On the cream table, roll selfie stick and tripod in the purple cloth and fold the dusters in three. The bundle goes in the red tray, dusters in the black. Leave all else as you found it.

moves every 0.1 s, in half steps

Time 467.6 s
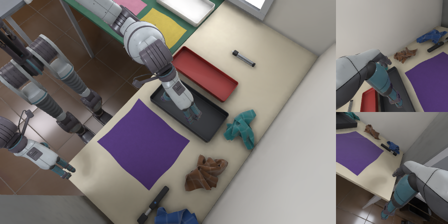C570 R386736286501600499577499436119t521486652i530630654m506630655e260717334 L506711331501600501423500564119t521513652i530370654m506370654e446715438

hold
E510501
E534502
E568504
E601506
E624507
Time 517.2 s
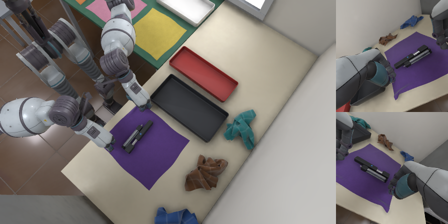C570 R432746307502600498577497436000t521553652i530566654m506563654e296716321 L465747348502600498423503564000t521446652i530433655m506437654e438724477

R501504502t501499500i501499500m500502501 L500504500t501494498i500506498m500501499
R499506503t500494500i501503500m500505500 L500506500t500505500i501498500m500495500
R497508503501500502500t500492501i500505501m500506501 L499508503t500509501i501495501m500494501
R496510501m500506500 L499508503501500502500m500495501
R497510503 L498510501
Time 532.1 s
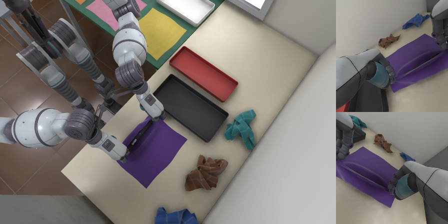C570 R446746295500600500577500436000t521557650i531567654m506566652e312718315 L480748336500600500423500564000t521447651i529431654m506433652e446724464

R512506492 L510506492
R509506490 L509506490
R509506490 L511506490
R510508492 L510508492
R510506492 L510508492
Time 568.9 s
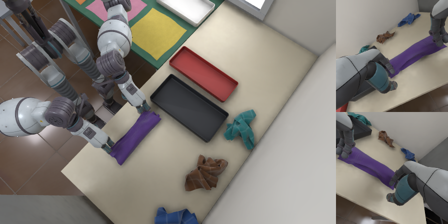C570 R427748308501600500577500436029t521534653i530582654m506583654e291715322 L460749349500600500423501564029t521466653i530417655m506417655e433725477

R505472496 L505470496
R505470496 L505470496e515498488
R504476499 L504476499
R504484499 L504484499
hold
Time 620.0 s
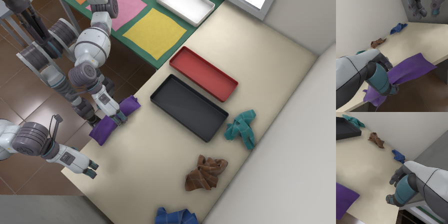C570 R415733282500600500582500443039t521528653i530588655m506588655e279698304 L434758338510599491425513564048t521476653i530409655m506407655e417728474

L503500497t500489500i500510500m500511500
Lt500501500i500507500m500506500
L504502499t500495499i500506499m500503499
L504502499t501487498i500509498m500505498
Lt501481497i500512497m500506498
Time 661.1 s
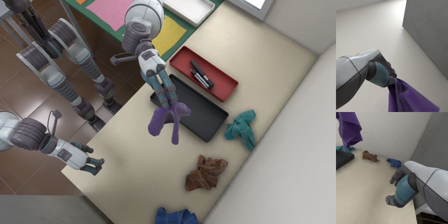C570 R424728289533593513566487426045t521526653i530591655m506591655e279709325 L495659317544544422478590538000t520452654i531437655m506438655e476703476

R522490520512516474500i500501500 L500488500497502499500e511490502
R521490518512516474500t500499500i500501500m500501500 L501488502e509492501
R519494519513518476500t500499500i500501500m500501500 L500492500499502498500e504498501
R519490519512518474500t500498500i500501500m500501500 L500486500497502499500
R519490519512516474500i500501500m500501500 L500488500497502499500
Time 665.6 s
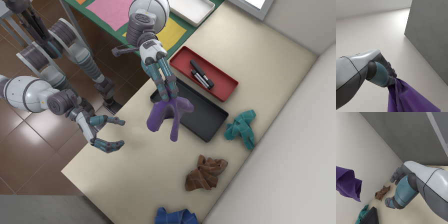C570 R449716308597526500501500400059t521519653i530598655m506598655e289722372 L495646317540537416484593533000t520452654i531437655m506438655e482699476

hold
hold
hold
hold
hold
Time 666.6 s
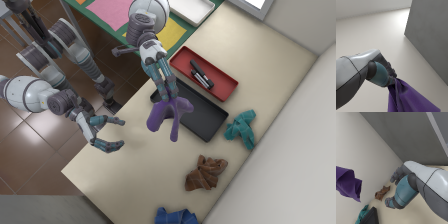C570 R449717308597526501501500400059t521519653i530598655m506598655e289722372 L495646317540537416484593533000t520452654i531437655m506438655e482699476

hold
hold
hold
hold
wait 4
R510494505
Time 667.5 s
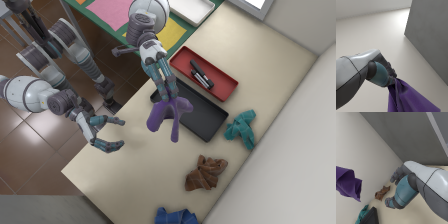C570 R449717308597526500501500400059t521519653i530598655m506598655e289722372 L495646317540537416484593533000t520452654i531437655m506438655e482699476

R524486508
R540478516
R549472519e544516474
R554470521e544516457
R553468519e548516455
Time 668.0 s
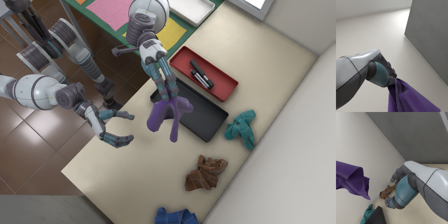C570 R460710313597525500500499400059t521518653i530598655m506598655e298726368 L495646317540537416484593533000t520452654i531437655m506438655e482698476

R553472519e549516453
R554468521e552514456
R554466521e557512457
R554470521e557510450
R548478517e551508459
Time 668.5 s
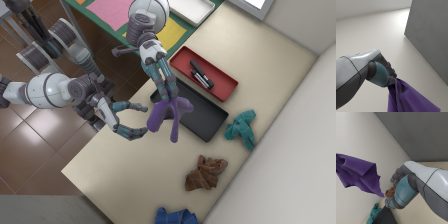C570 R472703318597525500500500400059t521518653i530598655m506598655e312729358 L495646317540537416484593534000t520452654i531437655m506438655e482699476

R542484511t500501500i500499500m500499500e545506478
R532494506e534504484
R525504504t500502500i500498500m500498500e524502479
R523506500t500503500i500498500e521502482
R523504500t500501500m500498500e522502490
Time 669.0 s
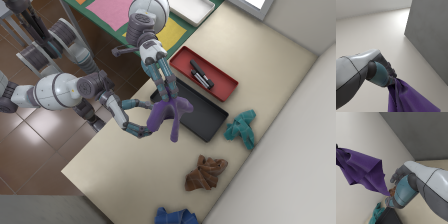C570 R481702319597525501501500400055t521521653i530596655m506596655e321730353 L495646317540537416484593533000t520452654i531437655m506438655e482699476

R523506500t500502500i500498500e521500488
R523508500t500506499i500496499m500497499e520498478
R523506498t500499500i500499500m500499500e522498471
R523508498t500503500i500497500m500498500e520498472
R519506500t500499500i500500501m500499500e517500481
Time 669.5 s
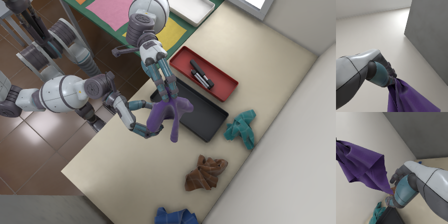C570 R487704319597525501501500400049t522523653i530592655m506593655e326730348 L495647317540537416484593534000t520452654i531437655m506438655e482699476

R515500499
R507504502t500499500i500501500
hold
hold
hold
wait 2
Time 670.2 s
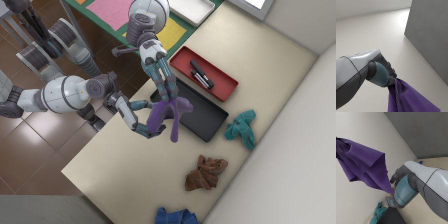C570 R489704319597525501501500400050t521523653i530593655m506593654e328730347 L495646317540537416484593533000t520452654i531437655m506438655e482699476

hold
R499500498
hold
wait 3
R502500499t500503500i500496500m500497500
R506500500t500502500i500498500m500499500
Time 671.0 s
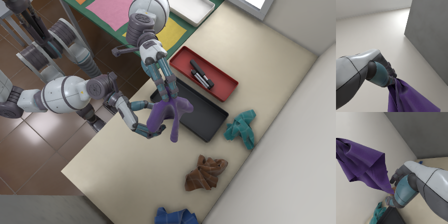C570 R489704319597525501501500400047t522524653i530591655m506591654e328730347 L495646317540537416484593533000t520452654i531437655m506438655e482699476

R509502501t500508499i500494499m500498499
R509502501t500501500i500497500m500498500
Rt500503500i500496500m500496500
Rt500502501m500496501
Ri500497500m500496500
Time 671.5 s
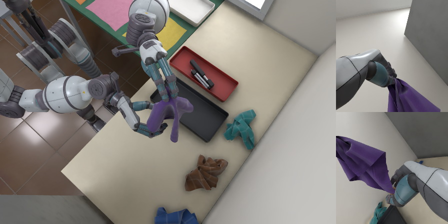C570 R490704319597525501501500400037t522529653i530586655m506587655e329730347 L495646317540537416484593533000t520452654i531437655m506438655e482699476

Rt500503500i500497500m500496500
Rt500501500i500498500m500499500
Rt500507499i500495499m500498500
Rt500502500i500499500
Rt500503500i500498500
Rt500507498i500495499m500496499
Rt499501500i500499500m500497500
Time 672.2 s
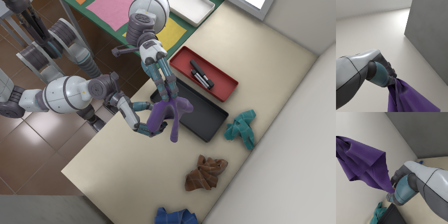C570 R490704319597525501501500400026t522535653i530580654m506583654e329730347 L495646317540537416484593533000t520452654i531437655m506438655e482699476

Rt500502500i500499500m500499500
Rt500506499i500496499m500498499
Rt500500501i500499501m500498501
Rt500498501i500502501m500500501
Rt500502500i500499500m500499500
Rt500499500i500499500m500499500
Rt500501500i500498500m500498500
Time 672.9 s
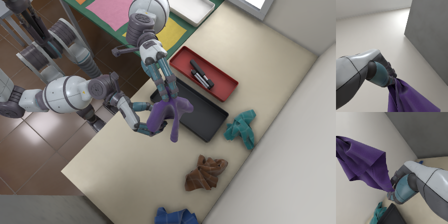C570 R490704319597525501501500400019t522538653i530577655m506579655e329730347 L495646317540537416484593533000t520452654i531437655m506438655e482699476

Rt500499500i500501500m500501500
Rt500505499i500498499m500499499
Rt500500501i500499500m500498500
Rt500499500i500501500m500500501
Rt500505498i500496499m500498499
Rt500501500i500500501m500499500
Rt500502501i500497501m500496500
hold
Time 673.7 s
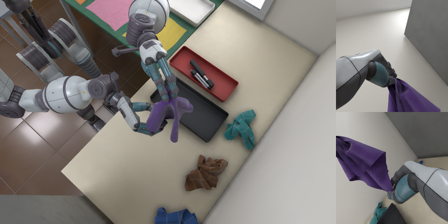C570 R490704319597525501501500400014t522541653i530576655m506576654e329730347 L495646317540537416484593533000t520452654i531437655m506438655e482699476

Rt500503500i500496499m500498500
Rt500501500i500498500m500499500
Rt500503500i500497500m500497500
Rt500504499i500497499m500498499
Rt500501500i500499500m500499500
Rt500501500i500499500
Rt500505499i500496499m500498500
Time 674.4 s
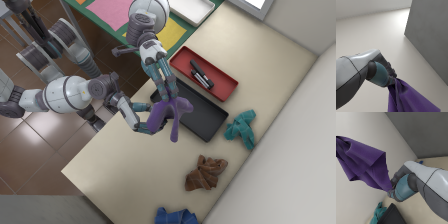C570 R490704319597525501501500400005t522546653i530570654m506572654e329730347 L495646317540537416484593533000t520452654i531437655m506438655e482699476

Rt500501500i500498500m500498500
Rt500503500i500496500m500495500
hold
Rt500503500i500496500m500495500
Rt500504500i500495500m500495500
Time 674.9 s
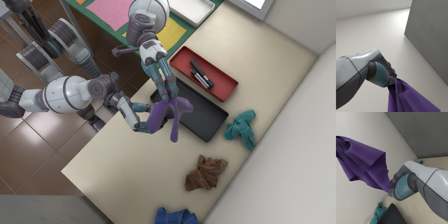C570 R490704319597525501501500400000t522548653i530567655m506566654e329730347 L495646317540537416484593533000t520452654i531437655m506438655e482699476

Ri500494499m500495500
Rt500505500m500495500
Rt500505498m500499499
Rt501512496i500490497m500497498
Rt502519493i499485495m500495497
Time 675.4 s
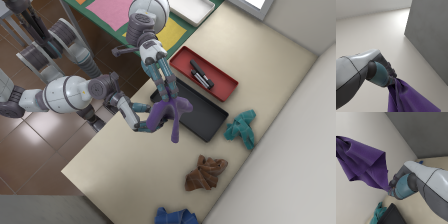C570 R490704319597525501501500400000t521549654i530564655m506562654e329730347 L495646317540537416484593533000t520452654i531437655m506438655e482699476

Rt502521493i499484494
Rm501495498
hold
hold
hold
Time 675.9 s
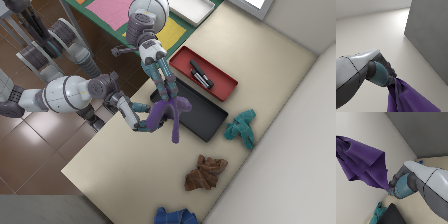C570 R490704319597525501501500400000t521549654i531563655m506561654e329730347 L495646317540537416484593533000t520452654i531437655m506438655e482699476

hold
hold
hold
R499498498498498501500
R496496495494496502500 L501502502
R492490488487494505500 L503506503
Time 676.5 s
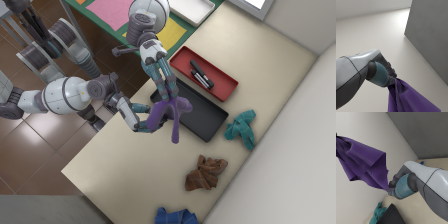C570 R490704318596527502502497400000t521550654i531563655m506561654e328730345 L495647317540537416484593533000t520452654i531437655m506438655e482699476

R490486484482490504500 L503508503
R487482481477488506500e475480430 L504510505
R484482480475486507500e469476420 L504512505
R483480476473484507500 L506514504
R483484476473484507500 L506516504
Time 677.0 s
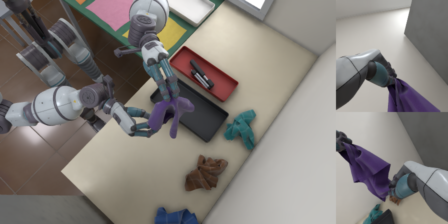C570 R486700314594533506514477404000t521550654i531563655m506561654e322725329 L496650319540537416484593534000t520452654i531437655m506438655e480700478

R484478478473484507500 L506510506
R484480478473484507500 L505512507
R484480478471484508500 L505514507
R484482478473486507500e473452418 L504514505
R484478478473486507500e475448418 L504510505
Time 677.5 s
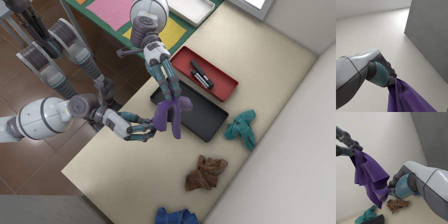C570 R482695309591541508528456415000t520550654i531563655m506561654e315716309 L498653320540537416484593533000t520452654i531437655m506438655e477701481

R484480478473484507500e475446422 L504512505
R484482478474484509500 L504514505
R484480478473484507500 L505512507
R484478478473484507500 L505510507
R484480480473484507500 L506514506
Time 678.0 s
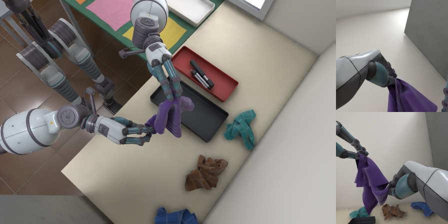C570 R478691304587549509540441430000t520550653i531563655m506561654e309702292 L499655322540537416484593533000t520452654i531437655m506438655e475702483

R484480478473484507500 L506512504
R484480478473484507500 L506512504
R484478480473486507500 L505514507501500502500
R486472484475488507500 L505516507503500501500e501492515
R489462487475492502500 L503518509505500502500
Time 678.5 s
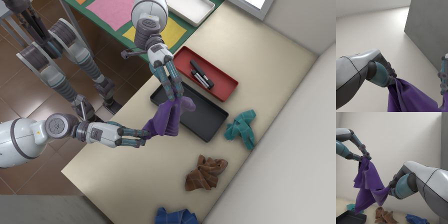C570 R474686299583556507552430451000t520550653i531563655m506562654e304687278 L500659323540538416484593534000t520452654i531437655m506438655e473703485

R492454490477494500500e494452464 L504520511507500502500
R494452494478496497500 L503528514508500506500
R494444496480498497500 L503526514508500506500
R495442498479498495500 L501526515510500505500
R494442496479498495500 L501526515510500505500
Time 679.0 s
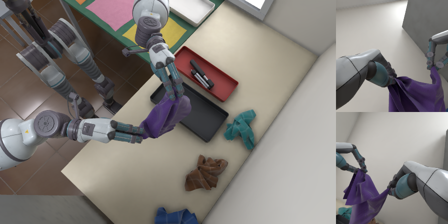C570 R472672297584554497551420469000t519550653i531562655m506562654e303678271 L500666327538546420480589541000t520452654i531437655m506438655e475698491

R494444494479498495500e499468479 L501526515510500505500
R494444496479498495500e499466479 L503528514510500505500
R495444498479498495500 L503526514510500503500
R496444495479498495500 L503526514510500505500
R496450495481500494500 L500526513510500505500
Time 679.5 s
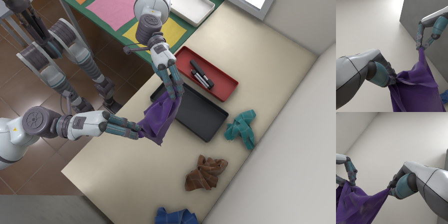C570 R471657295586549489548413485000t519550653i531562655m506562654e303670266 L501673330536554424477584548000t520452654i531437655m506438655e478693496

R497456497483500495500 L501520510510500503500
R497468497489500498500 L500514506
R497478497491498499500 L501508504503500501500
hold
R500496500499500498500
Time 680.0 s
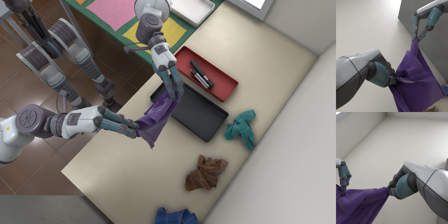C570 R470651295587547485546412493000t519550653i531562655m506562654e303666264 L501676332536557426476582551000t520452654i531437655m506438655e479690498

hold
hold
hold
hold
hold
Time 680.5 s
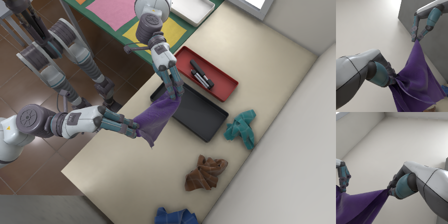C570 R470651295587546485546411492000t519550653i531562655m506562654e303667265 L501676332536557426476582551000t520452654i531437655m506438655e479690498

hold
hold
hold
hold
hold
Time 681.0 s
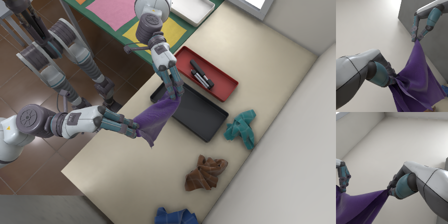C570 R470651295587546485546411492000t519550653i531562655m506562654e303667265 L501676332536557426476582551000t520452654i531437655m506438655e479690498

hold
hold
hold
hold
hold
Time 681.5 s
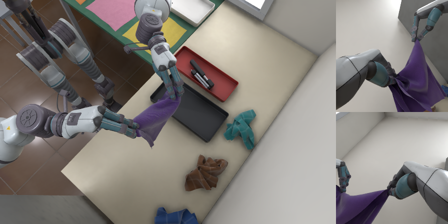C570 R470651295587546485546411492000t519550653i531562655m506562654e303667265 L501676332536557426476582551000t520452654i531437655m506438655e479690498

hold
hold
hold
L494504496503500501500
R501498502 L490510489508502504500
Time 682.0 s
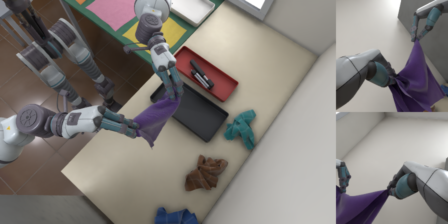C570 R470651295587546485546411492000t519550653i531562655m506562654e303667265 L501676332535557426475582552000t520452654i531437655m506438655e480690498

R503496503 L484516480510502505500
R503496503 L482520474513500506500
R503496503 L479524471513500506500e528494465
R503494503 L477520472513500506500
R504494505 L477522472515500505500
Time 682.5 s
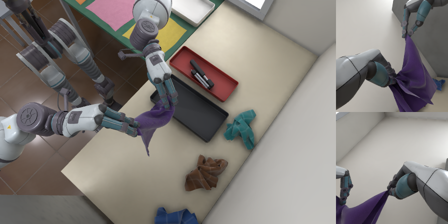C570 R471650295587546485546411492000t519550653i531562655m506562654e304667264 L495682325532567433471574560000t520452654i531437655m506438655e486689491

R502494506 L477520472515500507500
R501496504 L479522471515500507500
R503496503 L479522471513500506500
L481518477510502505500
R501496502 L488512483508500504500
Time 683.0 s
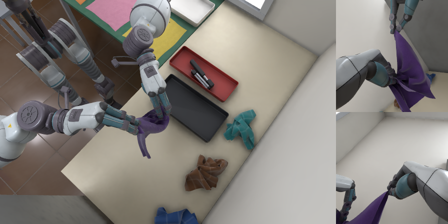C570 R471649296587546485546411492000t519550653i531562655m506562654e306667264 L491687319529575440468566568000t520452654i531437655m506438655e489690480

L493506492505500502500
R501498502
L501500502
hold
hold
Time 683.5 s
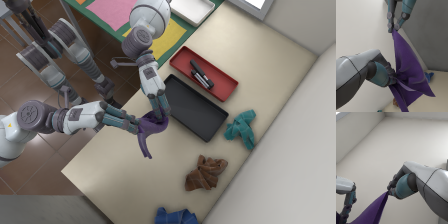C570 R472649297587546485546411492000t519550653i531562655m506562654e306667264 L490688318528576442467565569000t520452654i531437655m506438655e490690479

hold
hold
hold
hold
hold
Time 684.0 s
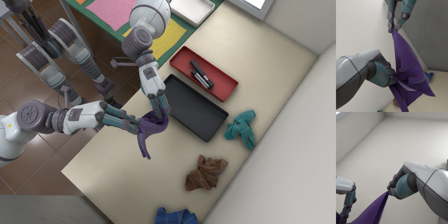C570 R472649297587546485546411492000t519550653i531562655m506562654e306667264 L490688318528576442467565569000t520452654i531437655m506438655e490690479

hold
L500500500503500501500
L500500500503500503500t503481493i498512495m501505497
L500498500506500504500t502490497i498504498m500499499
L499500503510500503500t502495499i499500499m500499499
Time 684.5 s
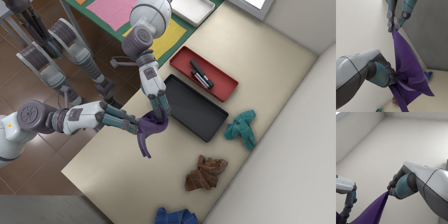C570 R472649297587546485546411492000t519550653i531562655m506562654e306667264 L490688318526578443466563570000t520451654i531436655m506437655e491689478

L499498503510500503500t502500499i499496499m500495499
L499500503510500505500t502498499i499499499m500498499
L499500503510500505500t502502499i499497499m500495500
L499498503510500505500m500497501e522476490
L499498503510500505500t502506499i500494499m500495500
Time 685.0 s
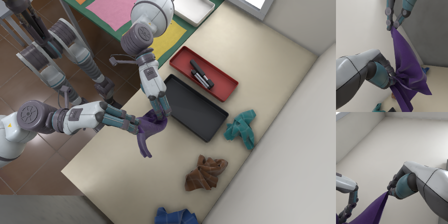C570 R472649297587546485546411492000t519550653i531562655m506562654e306667264 L489688319523584451464554576001t522452653i529431654m506431654e495685475

L499498503510500505500t500503500i500497500m500498500
L498500501510502505500t500505501i500496501m500495500
L500498500510500505500t499504501
L501496502510500505500t500506500i500495500m500493500
L499498504510500505500t500501500i500499500m500499500
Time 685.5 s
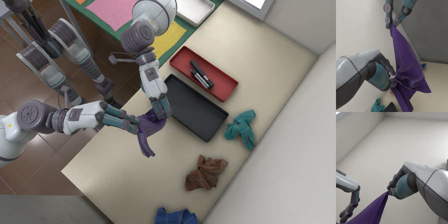C570 R472649297587546485546411492000t519550653i531562655m506562654e306667264 L489688320520589458462546580016t521460653i529424654m506424654e499681472

L499496509510500505500t500503500i500497500m500497500
L499496515508500506500m500499500
L500494525508500504500t500505500i500495500m500495500
L499492534508500504500t500501500i500499500m500499500
L501490538508500504500t500504500i500496500m500497500
